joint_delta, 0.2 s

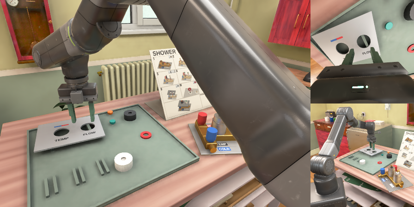R joints -54 61 49 0 70 42, 511 504 77, -1 0 -100, 21 -98 0, 50. Torso joints 491. Base. Camera -36 252 418, 89 1 -45, 3 -100 3

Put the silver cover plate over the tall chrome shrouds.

R485536444500522420500 B500500500
